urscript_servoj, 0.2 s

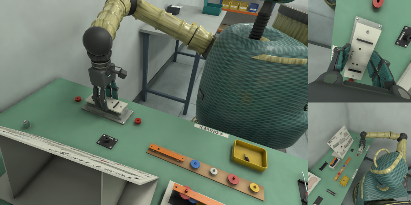R joints 111 23 85 109 109 87 -67, 617 81 881, 0 0 -100, 49 87 0, 57. Torso joints 406. Camera 514 632 1329, -11 -76 -64, -99 10 6
servoj([1.9368, 0.4046, 1.4761, 1.8945, 1.9056, 1.5135, -1.1608])
rq_move(125)
set_torso([0.406])

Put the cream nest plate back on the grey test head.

servoj([1.9351, 0.4044, 1.4744, 1.8992, 1.9033, 1.5098, -1.1608])
rq_move(147)
